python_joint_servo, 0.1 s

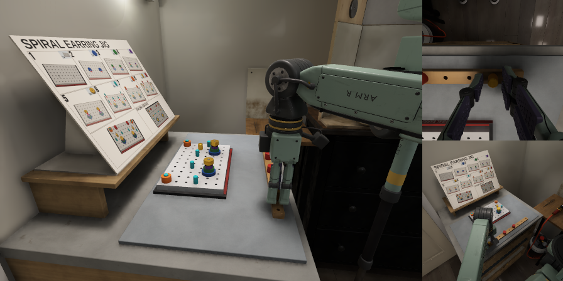R joints -94 99 75 135 73 94 137, 521 136 43, 0 0 -100, 0 100 0, 30. Torso joints 619. Base. Camera 601 588 345, 14 -91 -38, -99 -14 -1
arm.servo_j([-1.640, 1.729, 1.308, 2.357, 1.273, 1.639, 2.388])
arm.gripper.move(0.030)
torso.move(0.619)
base.move(0.000, 0.000, 0.000)

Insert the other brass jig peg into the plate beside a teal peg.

arm.gripper.move(0.000)
